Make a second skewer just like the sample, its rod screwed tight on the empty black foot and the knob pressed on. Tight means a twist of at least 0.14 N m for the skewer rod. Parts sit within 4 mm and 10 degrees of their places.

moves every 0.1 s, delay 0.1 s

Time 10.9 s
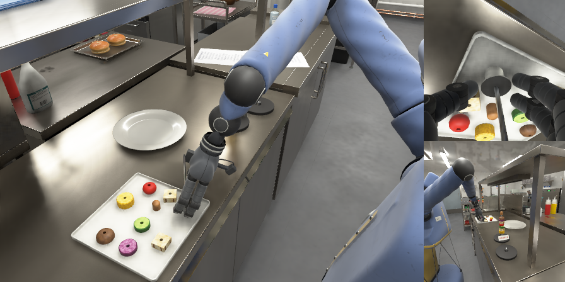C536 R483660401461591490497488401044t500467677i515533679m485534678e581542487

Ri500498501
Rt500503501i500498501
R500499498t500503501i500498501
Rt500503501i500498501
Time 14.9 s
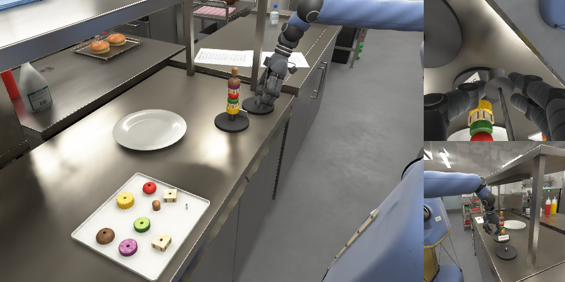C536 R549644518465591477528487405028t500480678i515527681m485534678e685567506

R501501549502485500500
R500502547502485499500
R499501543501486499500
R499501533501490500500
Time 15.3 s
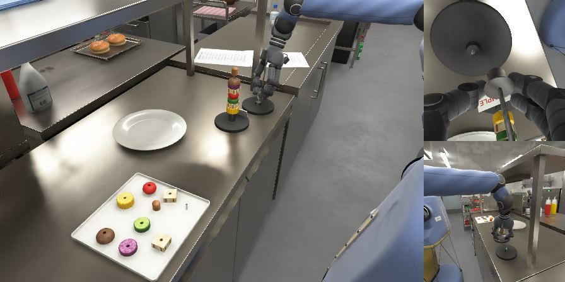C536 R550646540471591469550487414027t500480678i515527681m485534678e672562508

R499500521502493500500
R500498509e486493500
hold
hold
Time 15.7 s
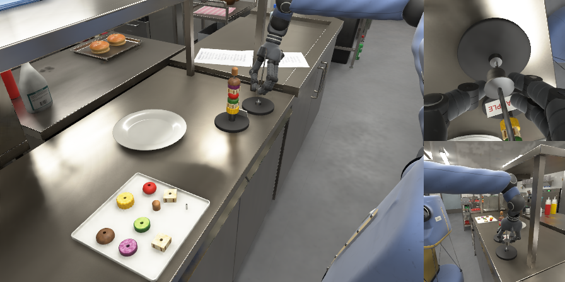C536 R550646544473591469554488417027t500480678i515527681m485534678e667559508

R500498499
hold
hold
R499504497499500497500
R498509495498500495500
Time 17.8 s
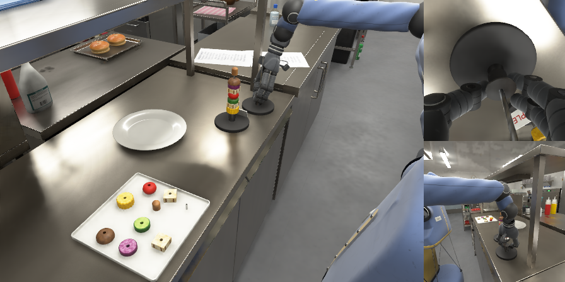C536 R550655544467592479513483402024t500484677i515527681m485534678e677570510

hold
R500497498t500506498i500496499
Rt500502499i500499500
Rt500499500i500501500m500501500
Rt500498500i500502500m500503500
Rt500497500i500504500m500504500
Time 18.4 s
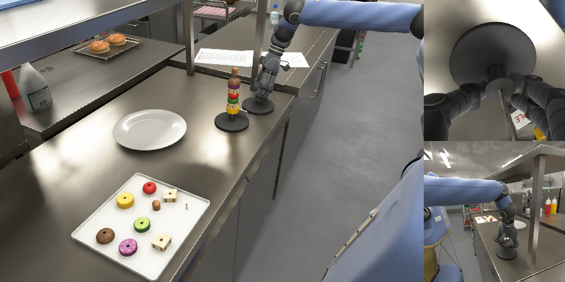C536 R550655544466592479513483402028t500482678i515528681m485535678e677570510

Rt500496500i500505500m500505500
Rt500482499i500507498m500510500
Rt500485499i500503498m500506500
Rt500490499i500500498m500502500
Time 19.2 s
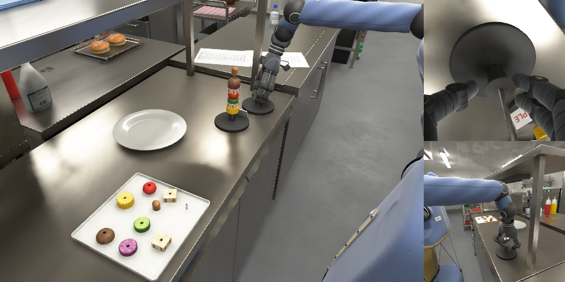C536 R550655544466592479513483402046t500467676i515532679m485538678e677570510

Rm500493500
R501498498501500501500
R503497496505500504500
R506495495509500506500
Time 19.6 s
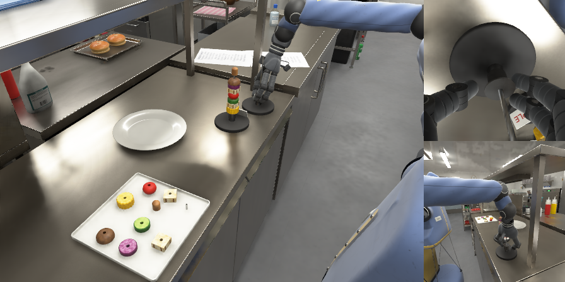C536 R551655544463592484513488402043t500466676i515532678m485532678e681571509

R507493494511501508500
R505493493510501508500
R496495487506500505500e516506496
R488497482
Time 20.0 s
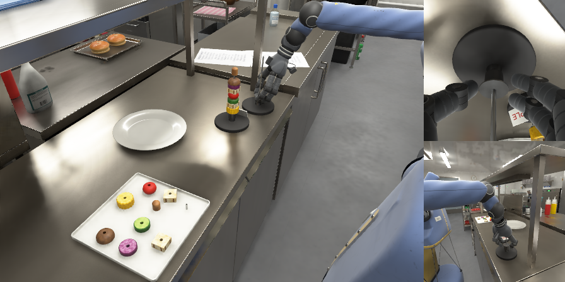C536 R551653540455589495513501401046t500464677i515532678m485531678e692575507

R495499489t500502500
R508500499t500505500
R517499502
R518499500t500506499
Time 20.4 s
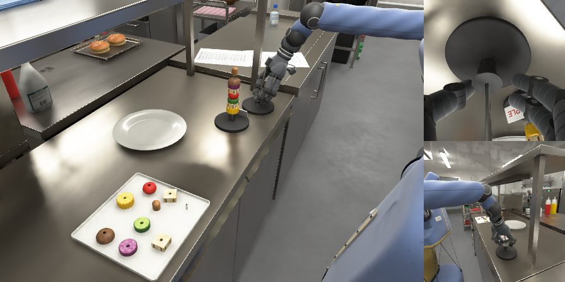C536 R553653540455589495513501401047t500462678i515532678m485531678e694576506

R518499495t500508498
R516499495t500508498
R513500515t500508498e506503498
R508502534t500506499e495499502
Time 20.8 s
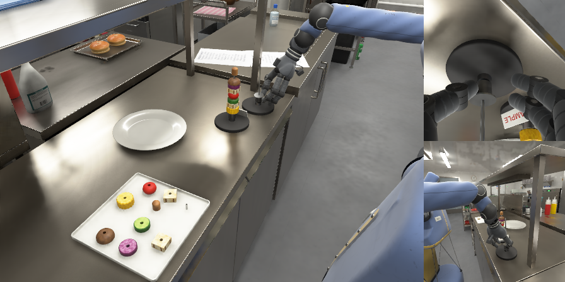C536 R560653544455589495513501401039t500470676i515532678m485531678e699578504

R498503523t500499500
R489501500t500497501
R483499491t500496501
R480498494m500492499
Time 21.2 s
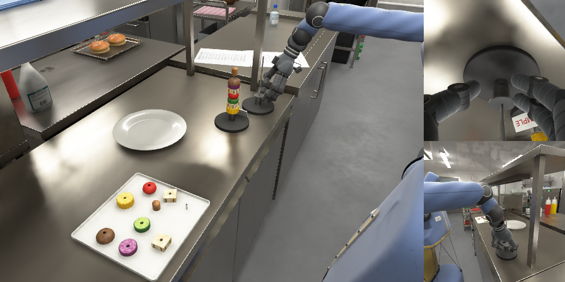C536 R556654546456589494514500401044t500468676i515532678m485538679e695577506

R479499501m500490499
R481499502m500489498
R488496486m500488498
R495493470i500495500m500490498e506499497
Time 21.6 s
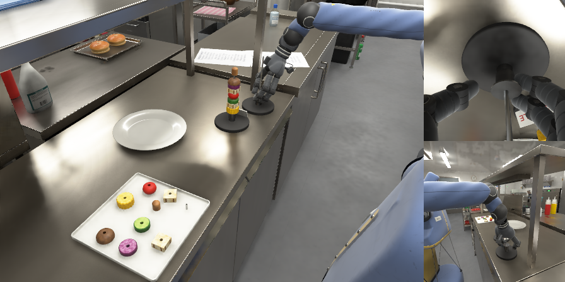C536 R549654543456590494514500401041t500467677i515533678m485528677e689575508

R504494477m500499500
R511496494i500499500m500504501
R516499501
R518498499t500508499
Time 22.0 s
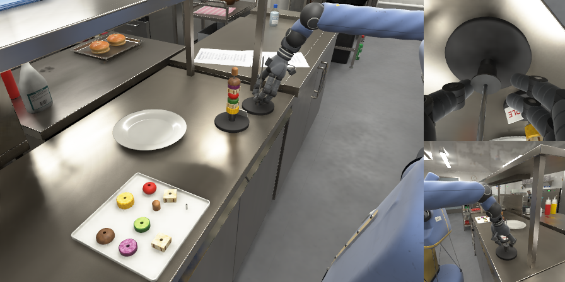C536 R554653540455589495514501401048t500460678i515531678m485530678e694576506

R519498494t500510498m500502500
R517499494t500511498
R513501514t500513497
R508503533t500511497e494500503
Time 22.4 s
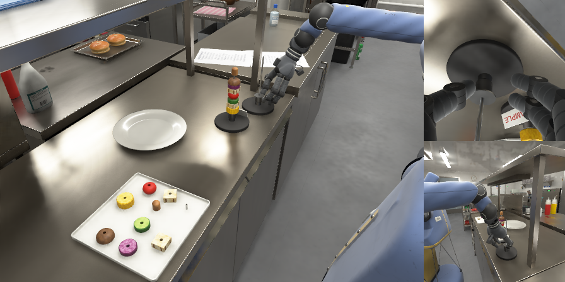C536 R560653542455589495513501401041t500468676i515532678m485532678e699579505

R498504523t500502499e490497504
R488501500t500496501e491496503
R483498491m500494500
R480498494t500496501m500492500
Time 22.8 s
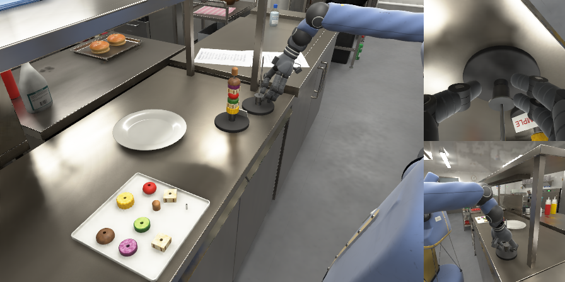C536 R557655546456589494514500401043t500469676i515532678m485538679e695577506

R479498501m500491499
R481498502m500490499
R488496486m500489498
R494494470m500490498
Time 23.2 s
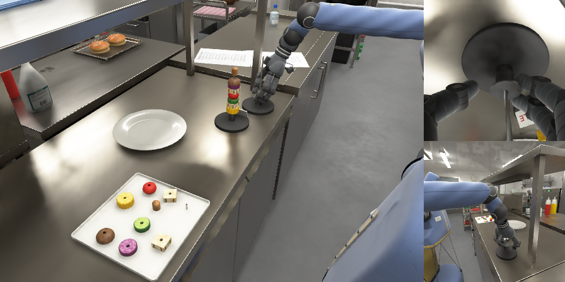C536 R550654544456590494514500401043t500467676i515534678m485530678e689575508

R504494477m500498499
R512496494m500503501
R516498501t500506499m500504501
R518498499t500508499m500504501e515504495
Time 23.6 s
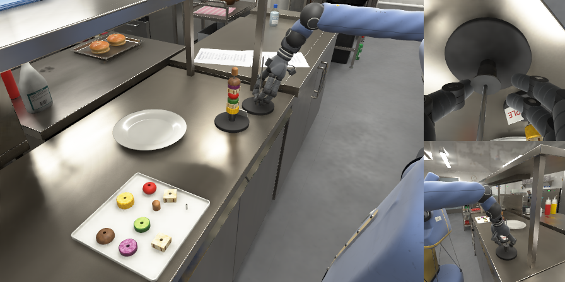C536 R554653540455589495513501401048t500460678i515532678m485530678e694577506

R518498494t500510499m500502500
R517498494t500511498
R513501514t500513498
R508503533t500511498
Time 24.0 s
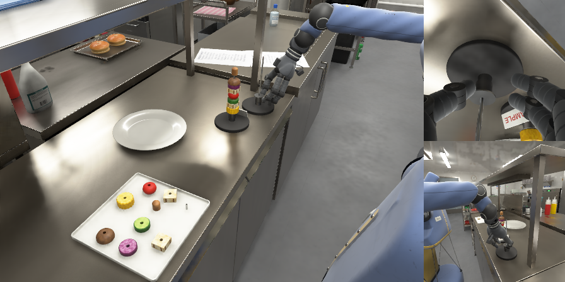C536 R560654544455589495513501401039t500470676i515532678m485531678e699579504

R498504523t500502500
R488501500t500496501
R482498491
R480498494t500496500m500492499e486494504
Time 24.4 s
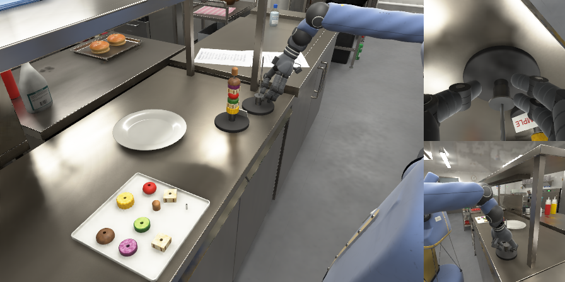C536 R556655546456589494514500401044t500469677i515532678m485538679e695578506

R480499501t500498500m500490499e485492504
R481498502m500489499
R487496486m500488498
R494493470m500490498
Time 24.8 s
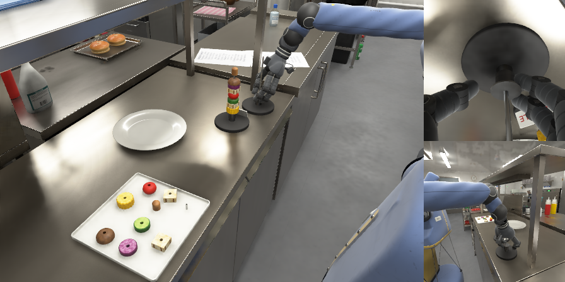C536 R549654543456590494514500401041t500467677i515533678m485528678e689575508

R505494477m500499500
R512496494m500504501
R516498501t500506499
R517498499t500508498
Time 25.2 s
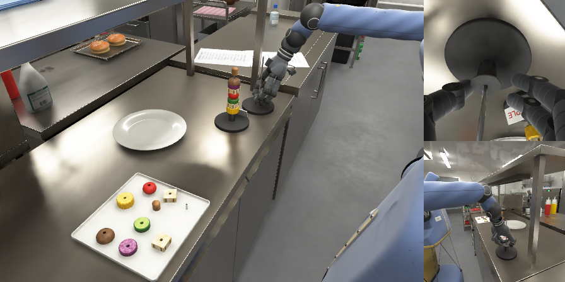C536 R554654540455589495513501401048t500460678i515532678m485530678e694577506

R518498494t500510498m500502500
R517498494t500511498
R514500514t500513497e506503498
R508502533t500511497e495499502
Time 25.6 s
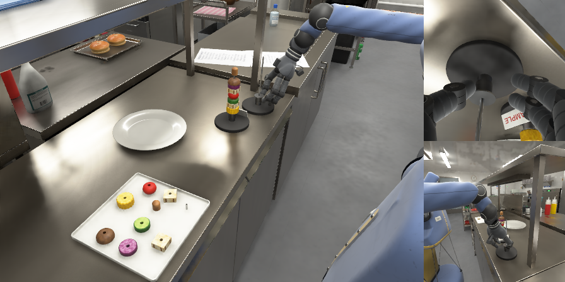C536 R560654544455589495513501401039t500470676i515532678m485532678e699579504

R497503523t500502500e490498504
R488502500t500496501
R482498491m500495500
R480498494t500496501m500492499
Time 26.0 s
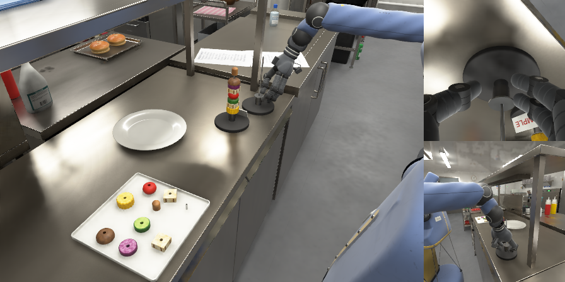C536 R556655546456589494514500401044t500469676i515532678m485538679e695577506

R480499501m500491499
R481499502m500490498
R487496486m500489498
R494494470m500490498e505499498
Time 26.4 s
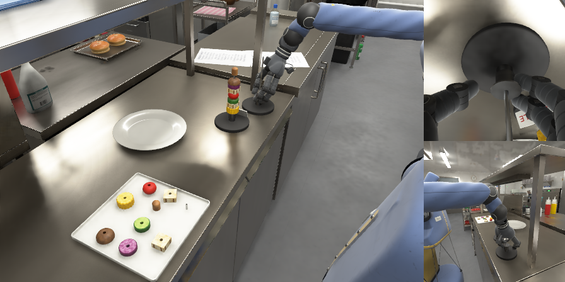C536 R549655544456590494514500401043t500467677i515534678m485530678e689576508

R505494477m500499500
R512495494m500503501
R516498501t500506499m500504501
R517498499t500509498
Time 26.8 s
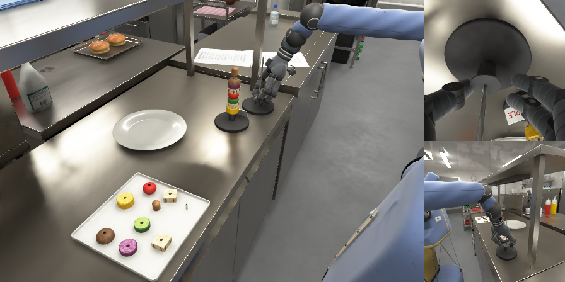C536 R553654540455589495514501401048t500460678i515532678m485530678e694576506

R518498494t500510498m500502500
R515498492t500512497
R498498501t500513497
R480498511t500513497e479492507
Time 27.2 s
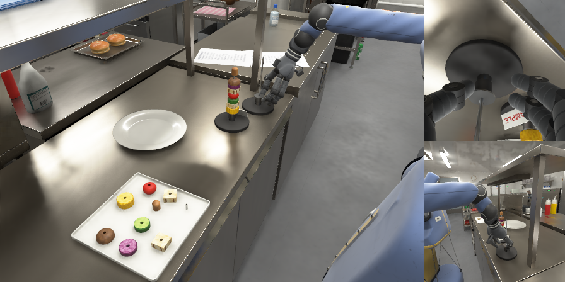C536 R557654541455589495513500401044t500465677i515532678m485532678e698579505

R479498509t500511498e480491506
hold
hold
Rt500504499
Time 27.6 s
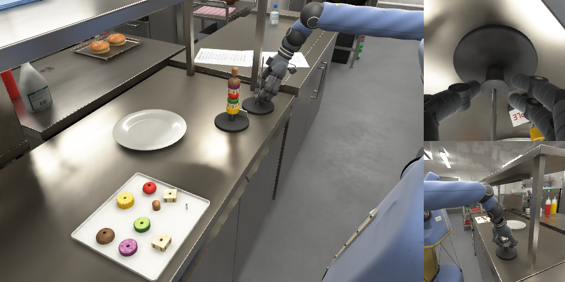C536 R553653543456589495513501401039t500470676i515532678m485532678e693576506

R499499497t500503499
R493499490
R489499483t500503499
R497499488499500500500t500504499
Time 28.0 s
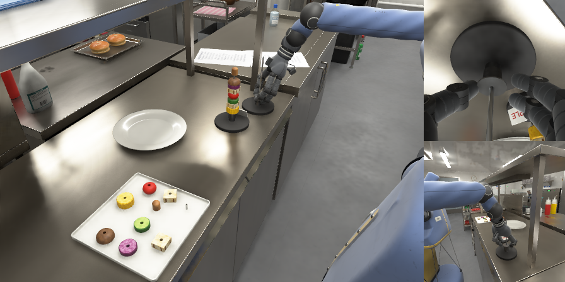C536 R550653539455589495513501401046t500464677i515532678m485532678e691575507

R508499497t500508499
R517499501t500510498
R519500499t500511498
R519499493t500513497
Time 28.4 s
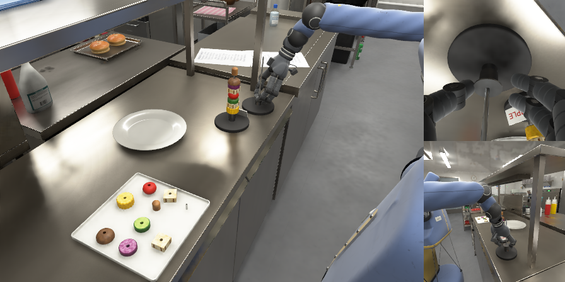C536 R556654540455589494513500401047t500463677i515532678m485532678e696578506

R517499493t500513497
R513502513t500514497e505502498
R507503533
R498503524t500499500
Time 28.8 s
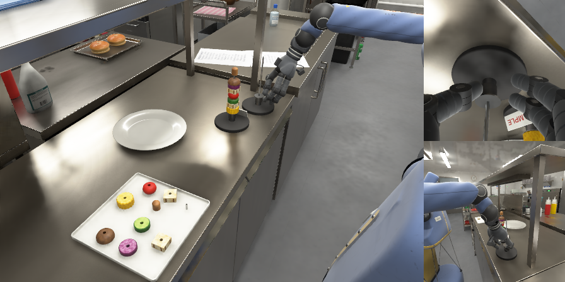C536 R561654546455589494513500401034t500475675i515532678m485532678e698579505

R489501501t500493502
R482499491t500492502m500494500
R479499493m500492499
R479499500501501500500m500490499
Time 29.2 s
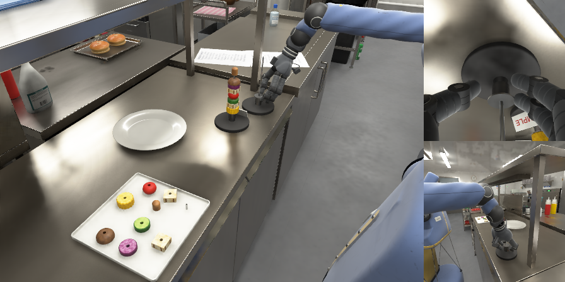C536 R554655546456589493514499401045t500468676i515532678m485539679e693577507

R481498502m500488498
R488496486t500499500m500487498
R495494470m500488498e505499498
R504494477i500497500m500497500
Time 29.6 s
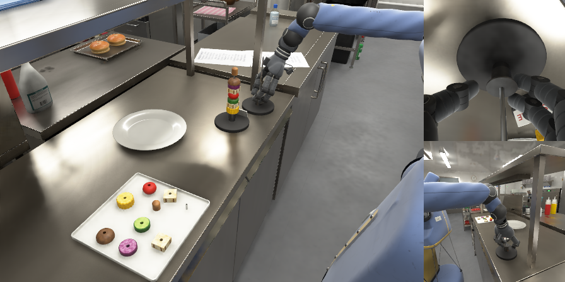C536 R550654541456589494513500401040t500467677i515533678m485527677e691576507

R511495494i500499500m500503501
R516498501t500506499m500505501
R518498499t500508499
R518498494t500509498m500503500
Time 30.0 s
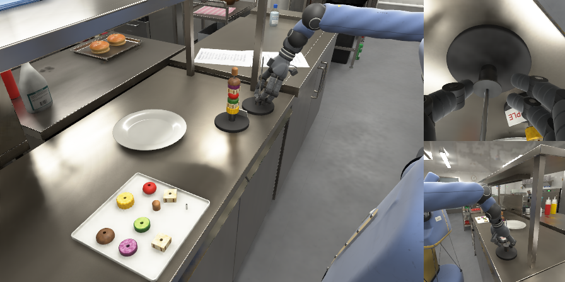C536 R556654540455589494513500401048t500461678i515532678m485530678e696578506

R517498495t500510498
R513500515t500512498
R508503533t500509498e495500502
R498503523t500501500
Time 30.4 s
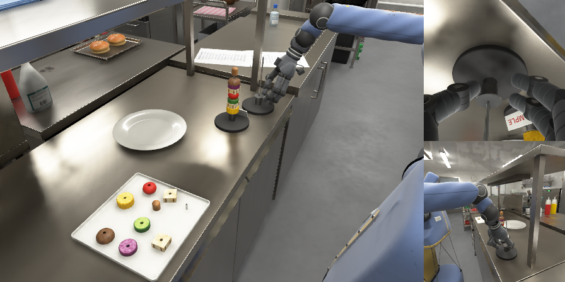C536 R561655548455589494513500401039t500472676i515532678m485535678e698579505

R489500500t500496501
R482498491m500494500
R480499494
R479499501m500490499
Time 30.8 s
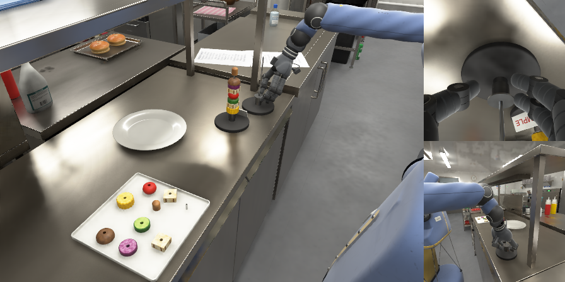C536 R554655546456589494514500401045t500468677i515532678m485539679e693577507

R481499502t500499500m500488498
R487496486m500487498
R494494470i500495499m500488497e505499498
R504494477m500497499
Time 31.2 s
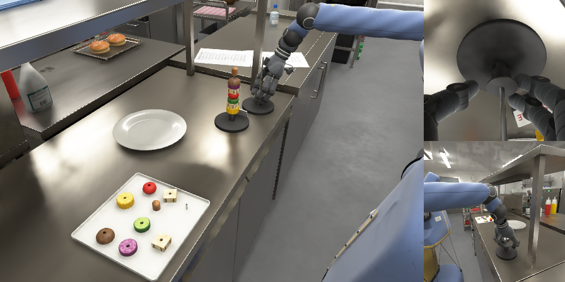C536 R549654541456589494513500401040t500467677i515532678m485527677e690576507

R512496494i500499500m500503501
R516498501m500505501
R518498499t500508498
R518498494t500509498
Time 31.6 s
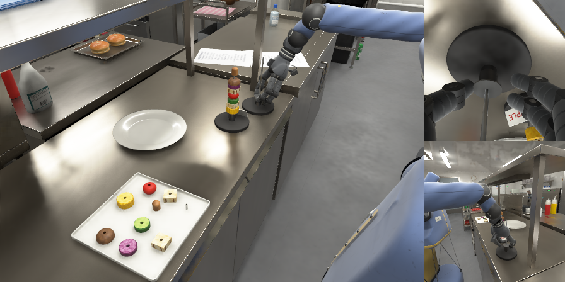C536 R556654540455589494513500401048t500461678i515532678m485531678e696578506

R517498494t500510498
R513500514t500511498m500501500
R508502534t500509498e495499502
R498503524t500501500
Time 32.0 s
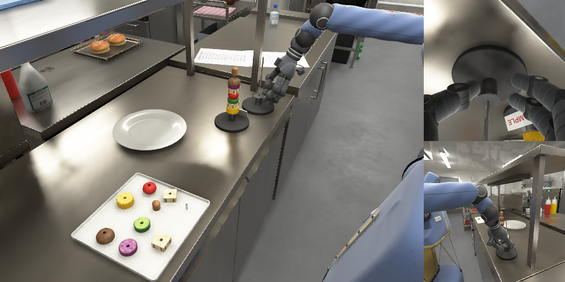C536 R561655546455589494513500401038t500471676i515532678m485532678e698579505

R489501500t500497501
R482498490t500496501m500495500
R479499494t500497501m500492500
R479499501t500498500m500490499
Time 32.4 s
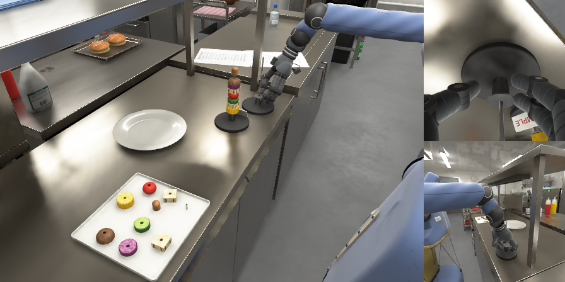C536 R555655546456589494514500401045t500468677i515532678m485539679e693577507

R481498502m500488499
R488496486m500487498
R494494470m500488498
R504494477i500497499m500497499
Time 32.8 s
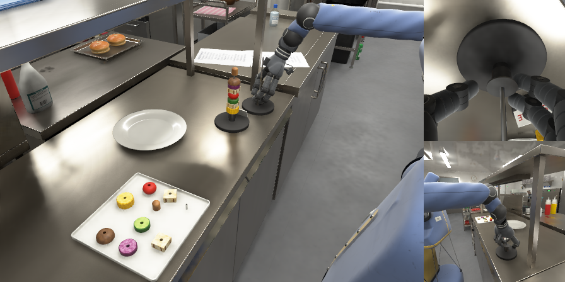C536 R549654540455589494513500401043t500464677i515532678m485527678e691576508

R511496494m500503500e511502496
R516498501t500505499m500505501
R518498499t500508499
R519499494t500509498
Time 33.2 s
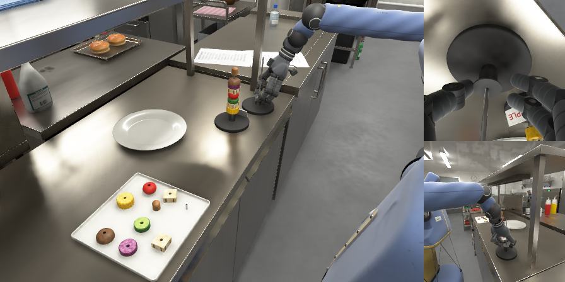C536 R555654540455589494513500401047t500461678i515531678m485530678e696577506

R517499494t500510498m500501500
R513501514t500511498
R508503534t500509498
R498503524t500501500
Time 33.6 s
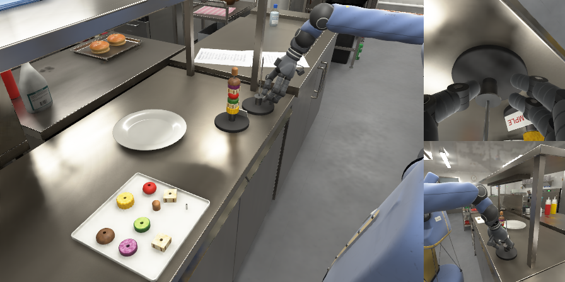C536 R561655548455589494513500401039t500472675i515531678m485535679e698580505

R489501500t500497501e490495503
R482498490t500496501m500494499
R480498493t500497501m500491499
R479499501m500490498
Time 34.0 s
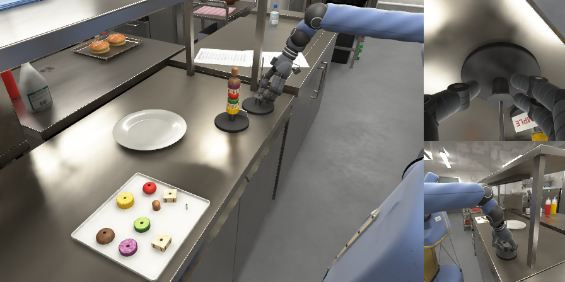C536 R554655546456589494514500401044t500468677i515531678m485538679e694577507

R481499503t500499500m500489498
R487496486m500487498
R494493470i500496500m500487498
R504494477m500497500
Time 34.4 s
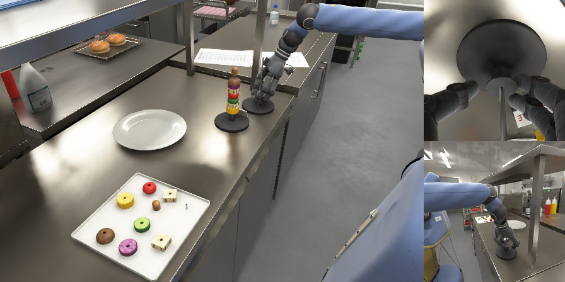C536 R549654541456589494513500401040t500467677i515532678m485527677e691576508

R512496494m500503501
R516498501m500505501e513503496
R518499499t500508499
R518498494t500509498
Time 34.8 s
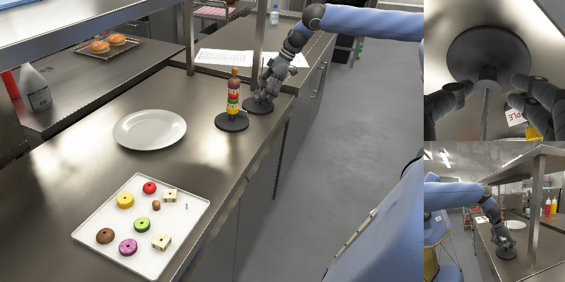C536 R556654540455589494513500401048t500460678i515531678m485530678e696577506

R515499492t500511498
R497498501t500512498m500501500
R481499511t500511498
R480499509t500509498
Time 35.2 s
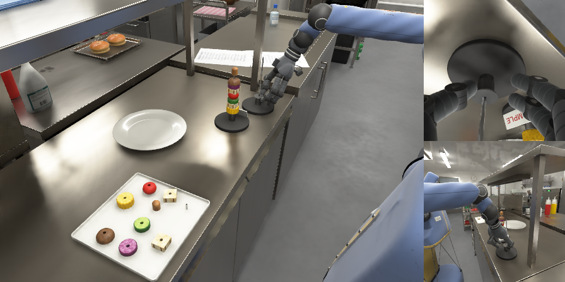C536 R554654542456589494513500401040t500469676i515531678m485531678e695578506

Rt500507498
R499497499t500504499
Rt500503499
R499498497t500502500
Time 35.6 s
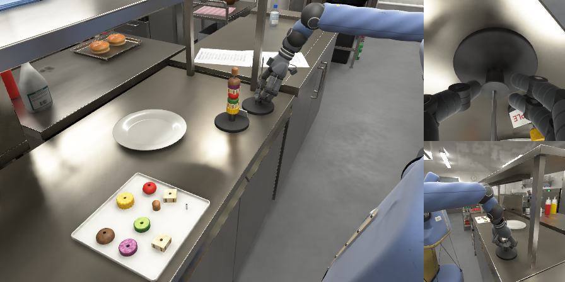C536 R553654543455589494513500401038t500471676i515531678m485531678e693577507

R492497489t500501500
R487496482t500501500e493495501
R494497488t500503499
R507498497t500507498
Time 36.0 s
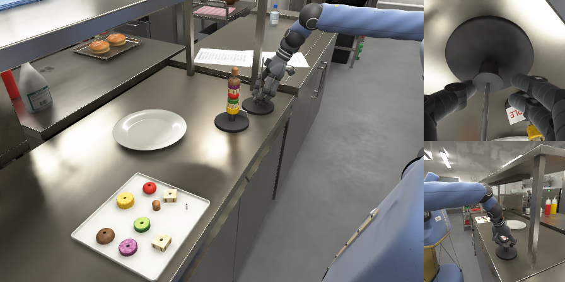C536 R550654539456589494513500401046t500463677i515531678m485531678e691575507

R516499501t500509498
R520499499t500510498
R520499493t500512498
R517499493t500513497
